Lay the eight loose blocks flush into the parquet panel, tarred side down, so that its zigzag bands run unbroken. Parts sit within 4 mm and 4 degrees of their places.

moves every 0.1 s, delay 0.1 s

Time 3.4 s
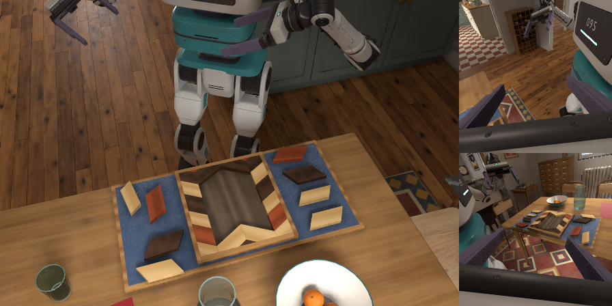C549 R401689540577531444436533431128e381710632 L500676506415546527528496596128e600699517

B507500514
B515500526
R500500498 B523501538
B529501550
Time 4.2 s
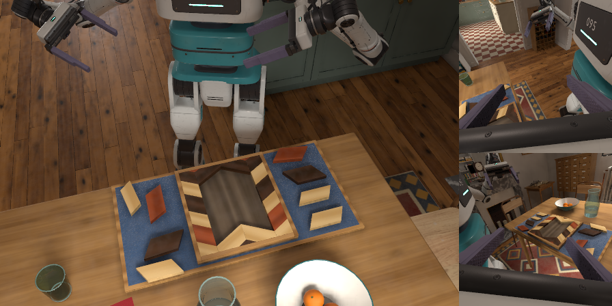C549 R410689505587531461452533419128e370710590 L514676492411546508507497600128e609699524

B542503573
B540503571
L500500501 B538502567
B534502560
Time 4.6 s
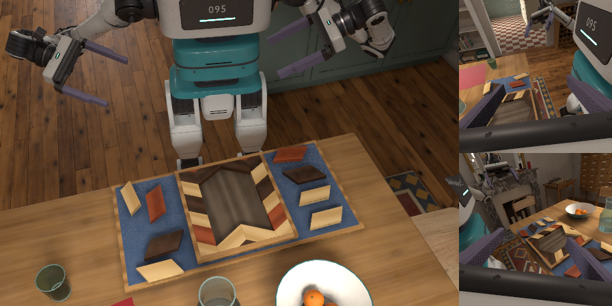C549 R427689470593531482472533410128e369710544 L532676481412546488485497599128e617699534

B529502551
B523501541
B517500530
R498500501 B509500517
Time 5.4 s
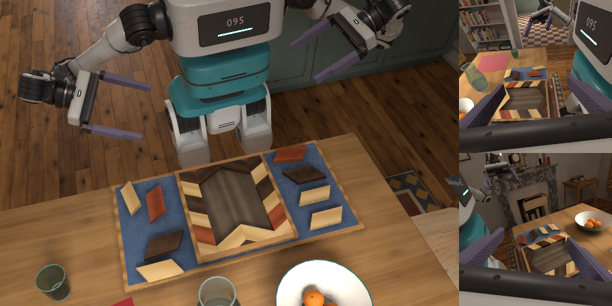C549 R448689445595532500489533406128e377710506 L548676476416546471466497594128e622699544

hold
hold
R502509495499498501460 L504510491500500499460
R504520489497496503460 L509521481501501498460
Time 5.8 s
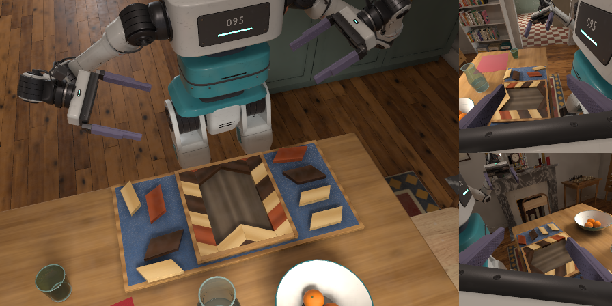C549 R448689445595532500489533406128e377710507 L548676476416546471466496594128e622699544

R505528483496494504460 L510531476501501496460
R505533480495493505460 L508538475500501495500
R505536479494493505460 L507543475501501495460
R505537478494493506500 L507545474501500495460
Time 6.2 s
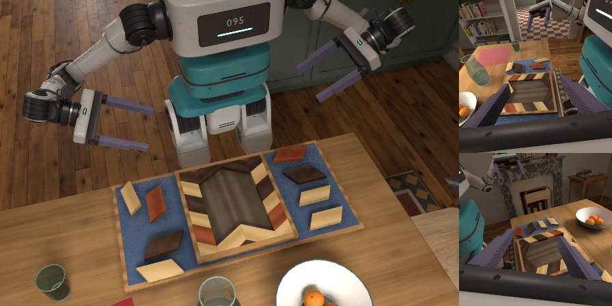C549 R450701438593537507496527404086e376709500 L552689466418550473468497595096e620703541

R505537478494493506500 L509544473501500494477
R504537477494493506500 L510543472501501494500
R503537476494493506500 L511542472501501495500
R503536476494494505500 L511543472501500495500
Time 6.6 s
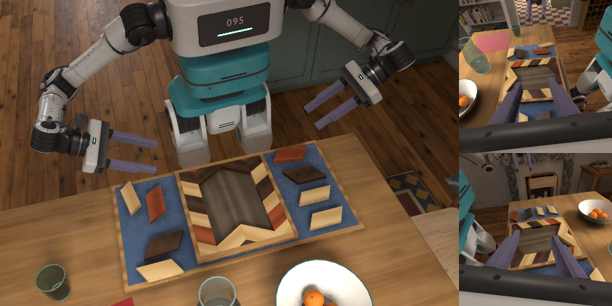C549 R452717428588545514506518402065e375706490 L555708454421557476469498595054e617707535

R503536477494494505500 L511543472501500494500
R502536476495493506500 L512542471501500494500
R501536475495493506500 L512542471500501494500
R501536475494494505500 L512542471500501495500
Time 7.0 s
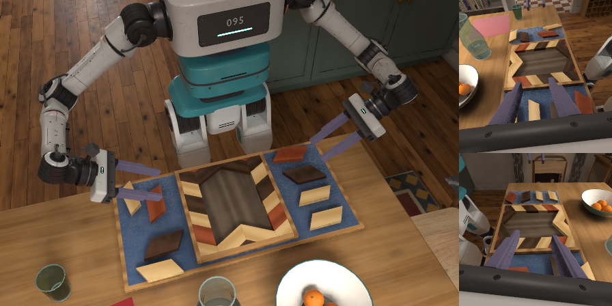C549 R453733418583553519516511402065e379706477 L560727441425563478470498596054e613710527

R501536475494494505500 L512542471501500495500
R501535474494493506500 L513542472501500494500
R500533475495493506500 L513541472501500494500
R500530477495494505500 L512539473500500495500
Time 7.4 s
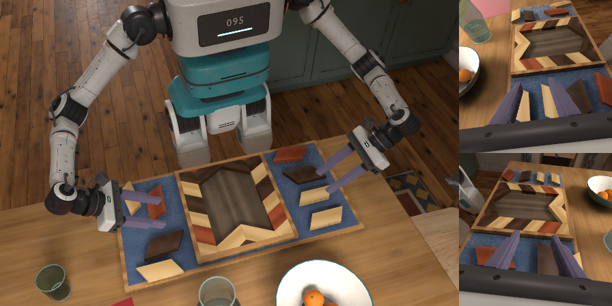C549 R453749406576561523526504404065e389709465 L566746428430568481472499596054e607711516

R500525481496496504500 L510531477500500495500
R499518486497498503500 L508522483500500496500
R499509493498499502500 L504511491
L501504497
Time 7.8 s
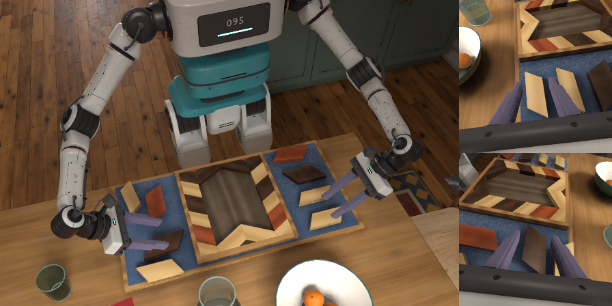C549 R453760399571566526533501406065e398709455 L570759419433572482474500596054e602710505

hold
hold
R500500499 L497505500
L494510499
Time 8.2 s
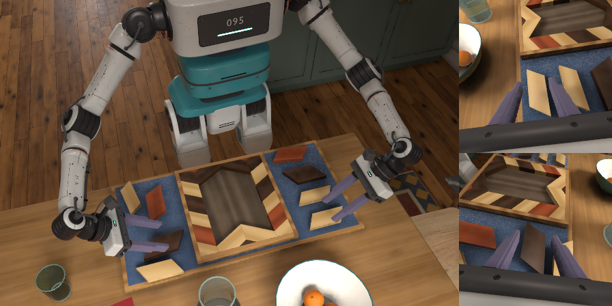C549 R453761398570567525534500406065e399709455 L570761418434573482473500596054e601710504

L495513499
L497514499
L498512500
L499508500
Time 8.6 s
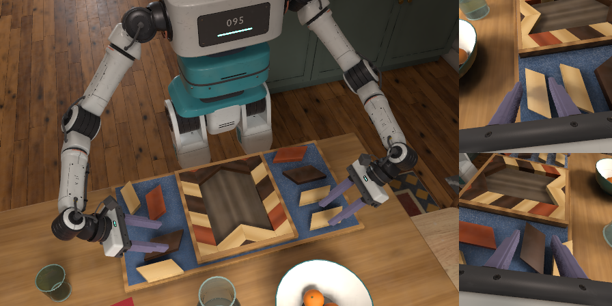C549 R453761397570567525534500406065e399709455 L568766417434573482473500596054e599711504

L500504500
hold
hold
L501500500501500500460
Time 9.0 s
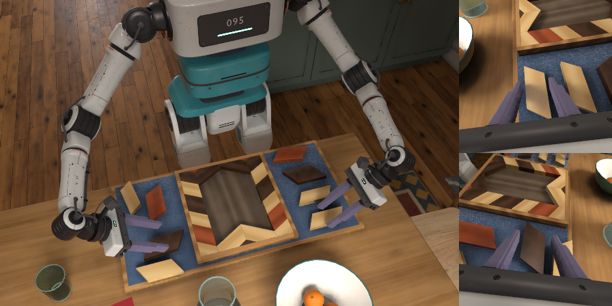C549 R453761397570567525534500406065e399709455 L568769417434573482473500596054e599711503

L501500500501500500460
L500499500500500500460
L499499500500500500460
L500500500500500500490
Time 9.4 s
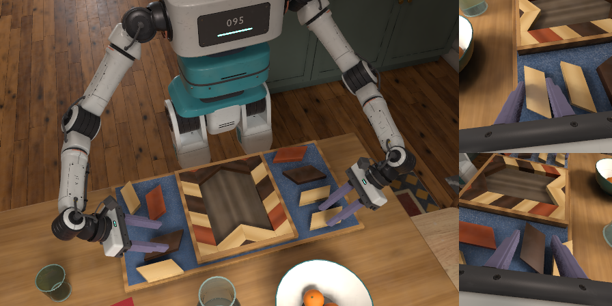C549 R453761397570567525534500406065e399709455 L568769418434573482473499596043e599711503

L500500500500500500490
L500499500500500500490
hold
L500500500
hold
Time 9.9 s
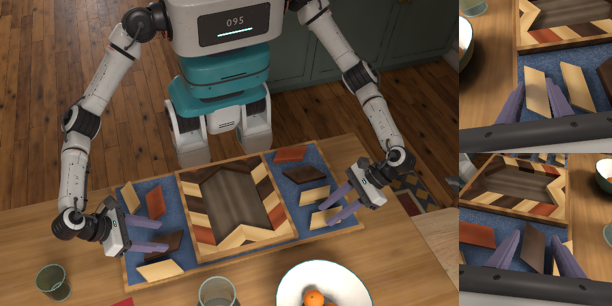C549 R453761397570567525534500406065e399709455 L568769418434573482473499596043e599711503

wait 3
L498487501e501502504
L494475502500499500500
L482473507500497499500
L468475512500494500500
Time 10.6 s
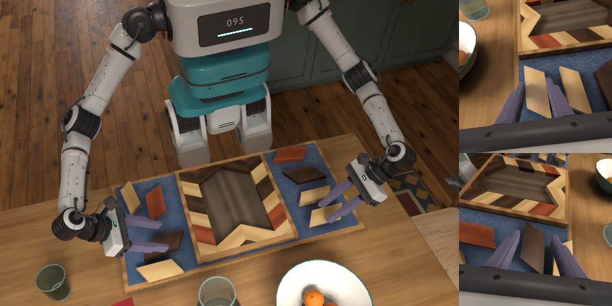C549 R453761397570567525534500406065e399709455 L567764418435573481472500596043e600712505

L459484515499492501500
L454493517499492501500
L452498517500492501500
L453500517500492501500e489517518
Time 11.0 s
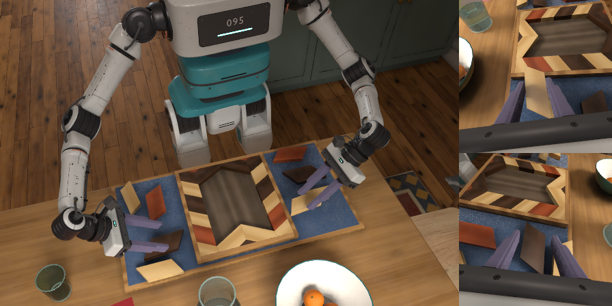C549 R453761397570567525534500406065e399709455 L550757424438574474462501592043e601718516

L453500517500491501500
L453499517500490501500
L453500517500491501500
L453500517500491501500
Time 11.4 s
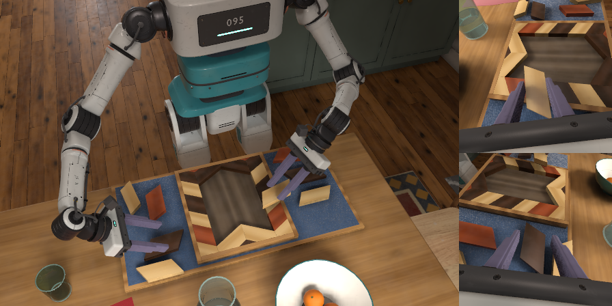C549 R453761397570567525534500406065e399709455 L529757432442574465449501586043e596725523

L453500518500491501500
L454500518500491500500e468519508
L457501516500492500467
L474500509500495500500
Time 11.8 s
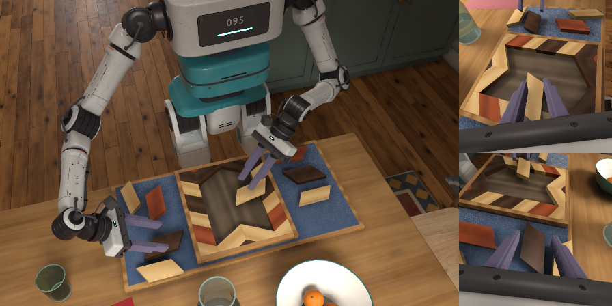C549 R453761397570567525534500406065e399709455 L508757439447573457437500578033e584733527

hold
hold
L502501499501502499540
L504501498501504497540
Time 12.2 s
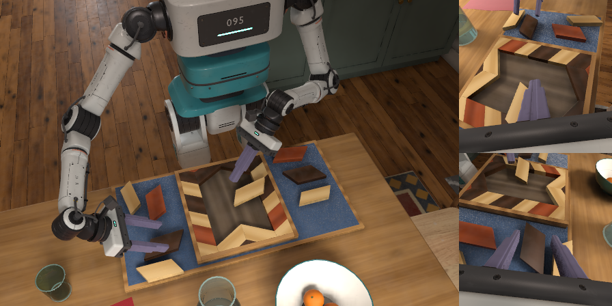C549 R453761397570567525534500406065e399709455 L502757442449573455434500575000e579735528

L506502497501506496540
L508503497502507495540
L509502496503509494531
L510503496503510493500
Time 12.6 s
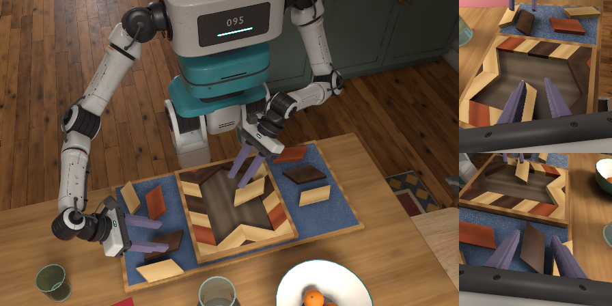C549 R453761397570567525534500406065e399709455 L504757441450577460440502580046e581733523

L510503496503511493500
L510503496504511493500
L509504496503510493500
L508506497502509494500
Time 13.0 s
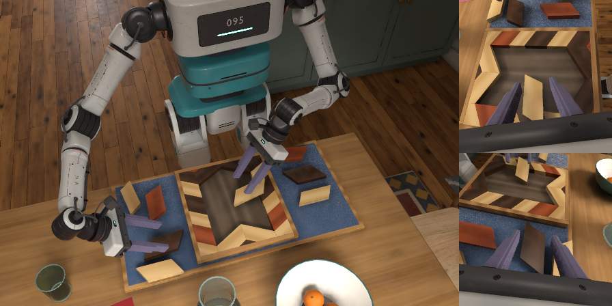C549 R453761397570567525534500406065e399709455 L508759439453583471453504588058e584728513

L507510499502506497500
L505514500501502499500
L504513500
L502509500
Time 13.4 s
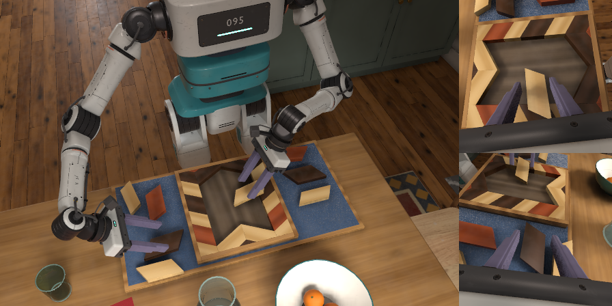C549 R453761397570567525534500406065e399709455 L512763438456587479463504593058e585726510

L501505500
hold
hold
L500499500500500500460
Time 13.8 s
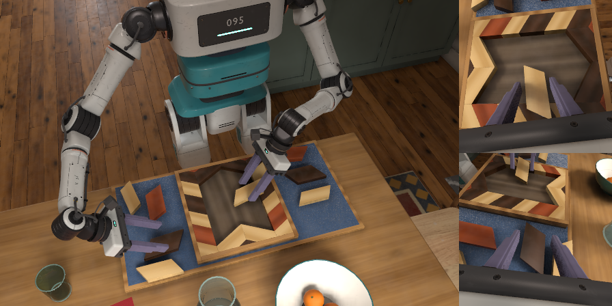C549 R453761397570567525533500406065e399709455 L512766438456587479463504593058e585726511

L500500500500500500460
L500500500500500500460
hold
L500500500500500500460
L500500500500500500490
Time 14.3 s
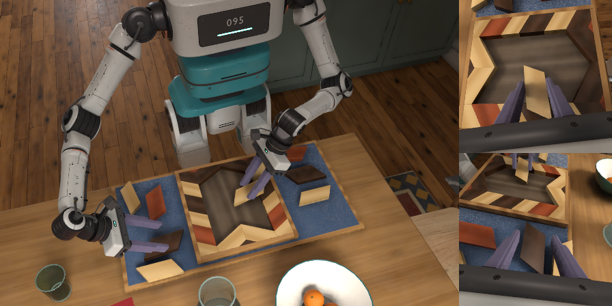C549 R453761397570567525534500406065e399709455 L512766438456587479463504593043e585726511

L500500500500500500490
L500500500500500500490
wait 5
L496489501500499500500
L490479503499496501500
L479480507498491504500
L469487512498487506500e481515513
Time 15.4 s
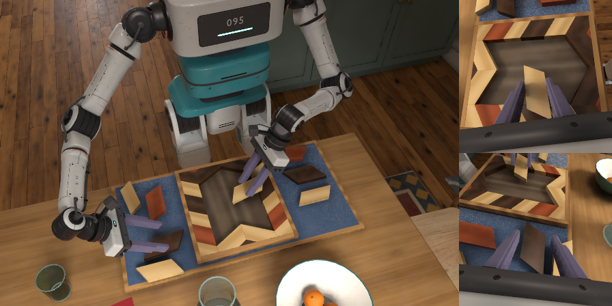C549 R453761397570567525534500406065e399709455 L510761439456587477460504592043e585726510

L465493512497485507500
L466497512497484507500
L466501512497485507500
L468504512497486507500
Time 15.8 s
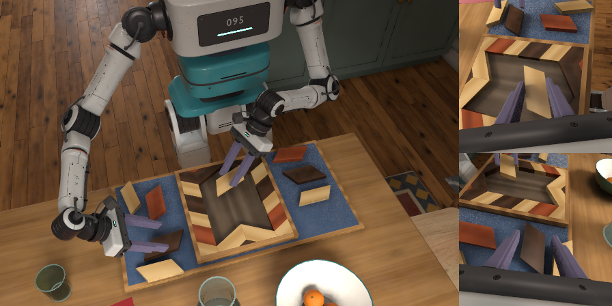C549 R453761397570567525534500406065e399709455 L498758443454582465443503582043e575733517

L476509509498491505500
L485513506499496502500
L493510503500498501500
L498503501
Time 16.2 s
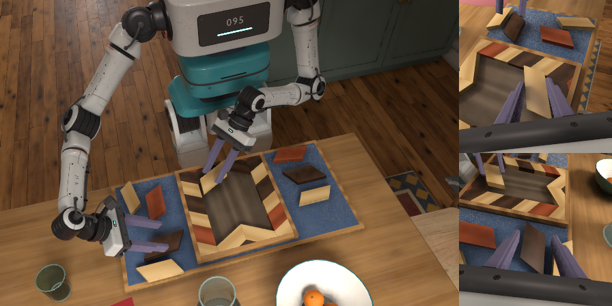C549 R453761397570567525534500406065e399709455 L485761448455577454429500571043e567738525

hold
hold
R502506501 L500503500
R505512502 L500506499
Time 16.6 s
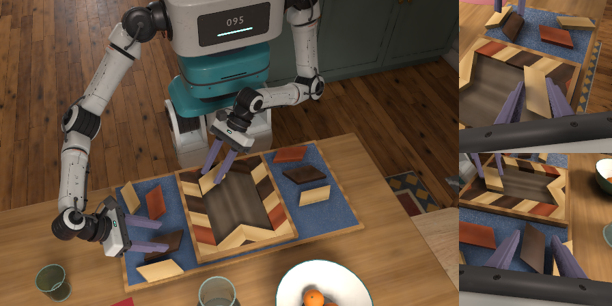C549 R453761397570567525534500406065e399709455 L484762448455577454429500570043e567738526

R505516502 L500507500
R502516501 L500505500
R500513501 L500505500e505499497
R500509500500500500460 L499504500e506498495
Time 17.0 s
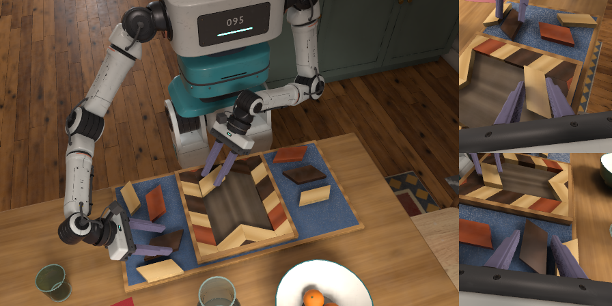C549 R455768398570567525534500406065e401710455 L484765448455577454429500570043e567738527

R500505500500500500460 L499503501e504498497
R500501499499500500460 L499502501e503498498
R500500500
R500500500500500500460
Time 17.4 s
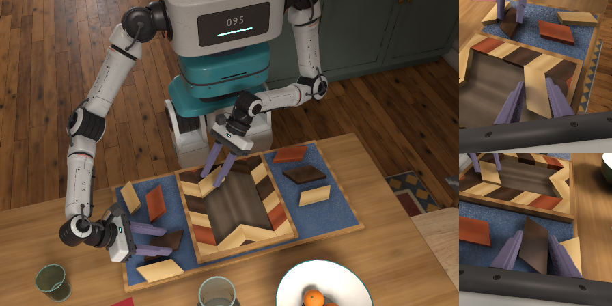C549 R455770398570567525534500406054e402711455 L484766448455577454429500570043e569738525

R500500500501500500490
R500500500500500500490 L500500500
R500500500500500500490
hold
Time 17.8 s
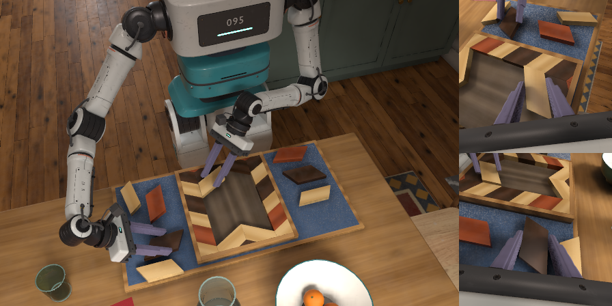C549 R455770398570567525533500406053e402711455 L484766448455577454429500570043e569737525

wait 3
L500500500500500500510
L500500500500500500506
hold
hold
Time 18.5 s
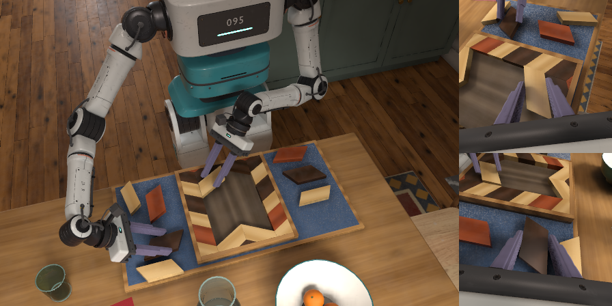C549 R455770398570567525533500406053e402711455 L484766448455577454429500570044e569737525

hold
hold
R501493501 L503495500
R502483502 L509486499500501500500
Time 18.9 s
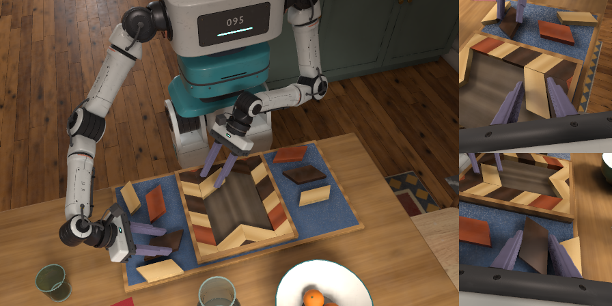C549 R455769398570567525533500406053e402711455 L484766448455577454429500570049e569737525

R507475508500498500500 L521484497500503501500
R516472517500494500500 L534487495499506502500
R525477526500490500500 L543493494499508503500
R530487532500487500500 L547498494498510504500
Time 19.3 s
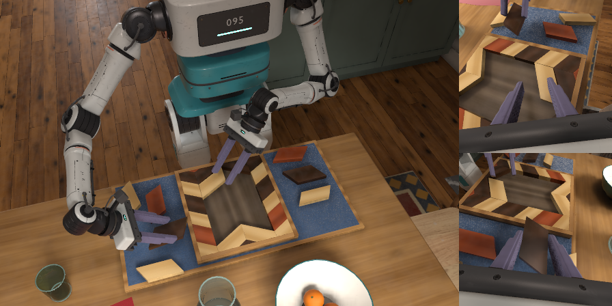C549 R460759403568567529539500408053e398710457 L495760447451575456433499575049e578735525

R533495535500487500500 L547500494498510504500
R533499535501487500500e511512502 L547500494498510504500
R533500535501486499500 L547500494498511504500
R534500536500486499500 L547500494498511504500
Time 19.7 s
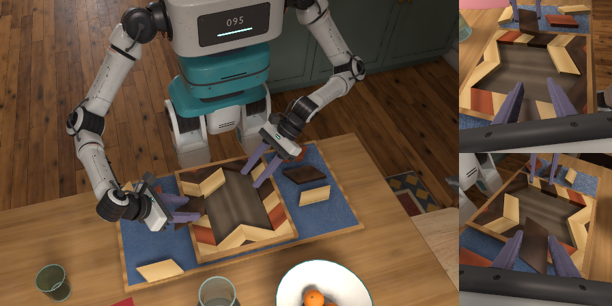C549 R474757419561567542557500418053e400713458 L517760444440571463446498584049e598725529

R533502534500488500500 L547499494498511504500e520482507
R530505532500490500500 L547500495498510503500
R524508525500493500500 L547500495498510503500
R515512516 L547500494498510503500
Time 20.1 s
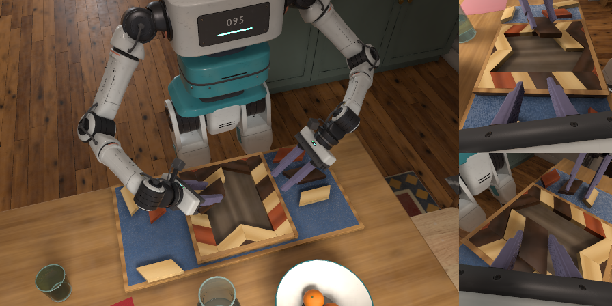C549 R487758432553568551570500428053e407717458 L535760442432566470458498591049e609717532

R508511508 L546501494498509503500
L545501494498508503500
L538503495499506502500
L528507497
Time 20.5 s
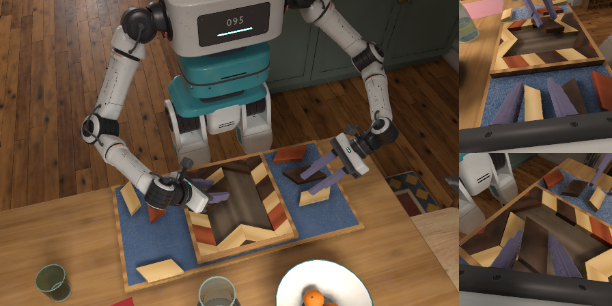C549 R491762437552568553571500430053e409720459 L559760439424561478472500596049e611713529

L516508498
R500500500 L506504499
hold
hold
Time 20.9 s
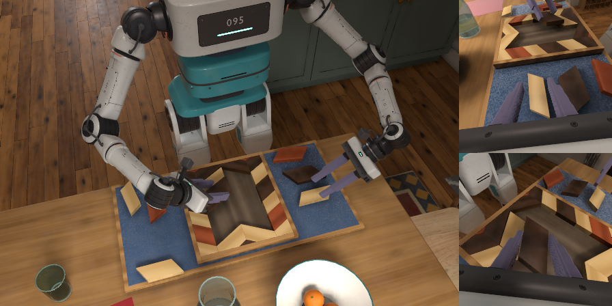C549 R491762437552568553571500430053e409720459 L564762438423561479474499596049e611712527

R499502500501499499500 L497505499
R499505500502499498500 L495510499
R500506500 L496514499500499499500
R500506500 L498514500
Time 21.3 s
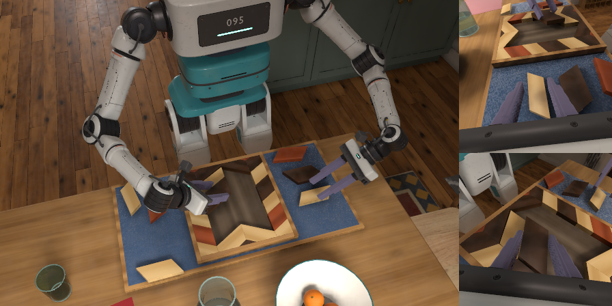C549 R491763437552566554572500430053e409720459 L563765438424561479473500596049e610713526

R499505501 L499511500
R499505501 L500507500500500500460
R498504501 L500504500500500500460
R498503502 L499501500500500500460
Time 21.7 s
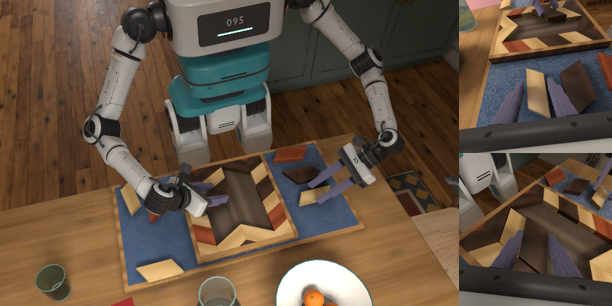C549 R491765437552566554572500430053e409720460 L563769438424562479473500596049e609714526

L500500500500500500462
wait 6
R500500500500500500510
R500500500500500500506
hold
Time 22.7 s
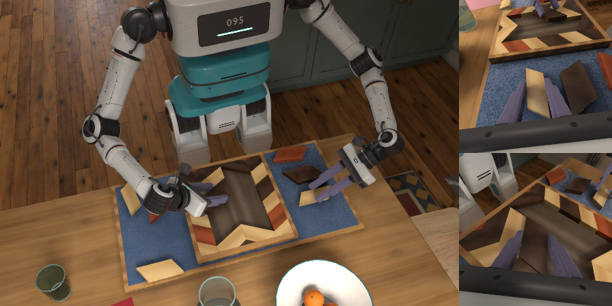C549 R490766438552566554572500430053e409721460 L563769438424562479473500596037e609714526

hold
hold
hold
R499495498 L498493500
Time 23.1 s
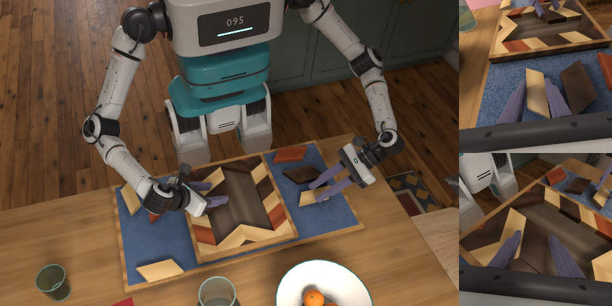C549 R490766438552566554572500430059e409721460 L563769438424562479473500596037e609714526

R496486494500501500500 L496481499
R489483484499504501495 L486473496500497500500
R481487472498507503500 L470473493500493500500
R476492463498509504500 L457481491500491500500
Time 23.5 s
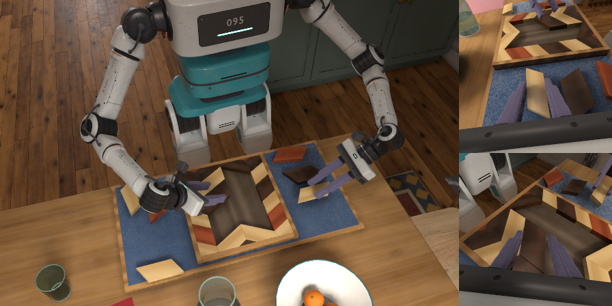C549 R489762435553566553571500429054e407718459 L561764437425562478472500596037e611713527

R474497460498511504500e495491494 L450492489500489500500
R474500459498512504500 L448498487499488501500e486516499
R474501459497513505500 L448499488499488501500e482518496
R473501458496513505500 L449499489500488501500
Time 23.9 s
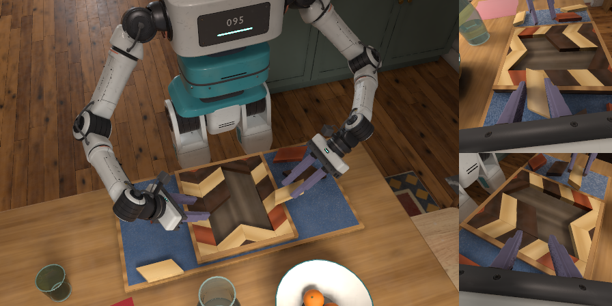C549 R477760417557571541557502418054e405714456 L539757432430563465456500590037e608716528

R473501458497513505500 L449499488500487501500
R473500458497512505500 L449500488500487500500
R474500459497512505500 L450500488500488500500
R474501460497511504500 L451501489499489500500
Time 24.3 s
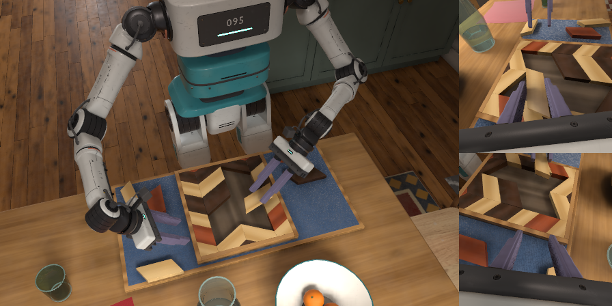C549 R465760398558577527540502408054e403709451 L516757427438562453440500580037e597724523

R475503461497509504500 L452504489499491500500
R479505467498506503500 L461508490500493500500
R486508477 L475513494
R492508487 L487512497
